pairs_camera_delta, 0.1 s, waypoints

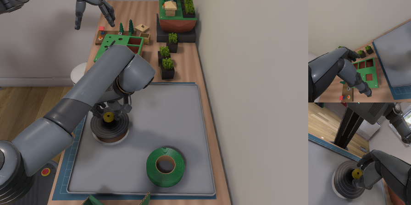R -150 39 730, -2 64 77, -96 -22 16, 43, tips 17 17 124, 26 76 125, 6 77 125, -15 76 121. L -205 -273 782, -2 65 76, -96 20 -19, 96, tips 17 13 122, 29 -106 123, 6 -107 125, -18 -107 121. Camera 670, 2 -65 -76

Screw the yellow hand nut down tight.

R: position x=-1 y=-1 z=-1 rotation rx=-0.1 ry=-16.7 rz=-19.9 grip=+1 thumb thumb_x=+0 thumb_y=+0 thumb_z=+0 index index_x=+0 index_y=+0 index_z=+0 middle middle_x=+0 middle_y=+0 middle_z=-1 ring ring_x=+0 ring_y=-1 ring_z=+0 | L: position x=+0 y=+0 z=+0 rotation rx=-0.1 ry=+0.0 rz=+0.0
